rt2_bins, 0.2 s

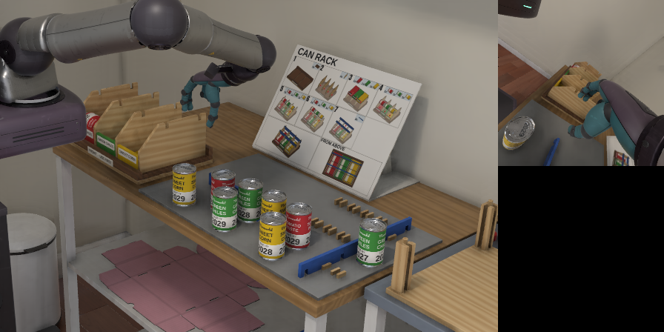R 442 -64 1013, -7 23 -97, -11 96 24, 64, tips 15 7 125, 23 86 125, 6 86 126, -10 40 66, -21 40 59. Base. Camera -618 -1530 1662, 59 71 -39, 78 -63 4

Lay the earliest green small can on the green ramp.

0 134 91 128 124 131 88 86 128 128 128 128 128 128 128 128 128 128 128 128 128 128 128 128 128 128
